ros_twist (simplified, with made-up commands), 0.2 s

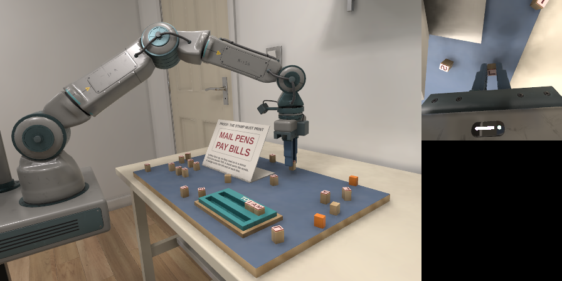R 648 -263 58, 0 1 -100, 93 38 1, 16. Base. Camera 109 -812 299, 46 86 -22, 87 -48 -7

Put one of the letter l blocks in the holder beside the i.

twist: {linear: {x: -0.052, y: -0.022, z: 0.111}, angular: {x: 0.00, y: 0.00, z: -0.08}}
gripper: {position: 0.000}
cmd_vel: {linear: {x: 0.000, y: 0.000}, angular: {z: 0.00}}
